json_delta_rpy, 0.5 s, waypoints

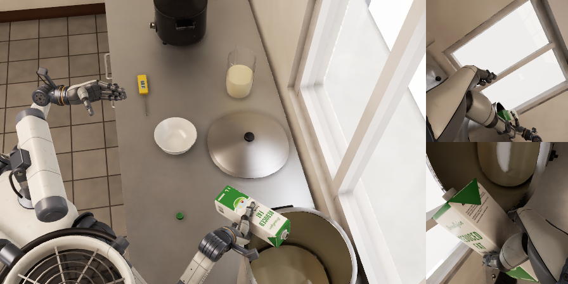R 414 -462 379, 99 15 -3, 1 -24 -97, 62, tips 18 12 125, 21 88 125, 4 88 125, -13 88 122, -28 90 109. L 403 72 515, -17 -97 16, -99 17 -3, 96, tips 15 12 123, 21 -106 124, 4 -106 125, -13 -107 122, -28 -104 102. Camera -271 -727 1764, 49 30 -82, 57 -82 4

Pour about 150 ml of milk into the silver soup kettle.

{"right": {"position": {"x": -1.1, "y": 1.6, "z": 2.0}, "rotation": {"roll": 2.1, "pitch": 0.1, "yaw": 0.0}, "grip": 0.49, "thumb": {"thumb_x": 1.3, "thumb_y": 43.8, "thumb_z": -13.7}, "index": {"index_x": 0.0, "index_y": -30.2, "index_z": -4.7}, "middle": {"middle_x": 0.4, "middle_y": -17.6, "middle_z": -3.0}, "ring": {"ring_x": 0.4, "ring_y": -4.2, "ring_z": -0.2}, "little": {"little_x": 0.8, "little_y": -1.1, "little_z": -0.1}}, "left": {"position": {"x": -0.7, "y": 0.8, "z": -0.8}, "rotation": {"roll": 0.0, "pitch": -0.1, "yaw": 0.0}}}
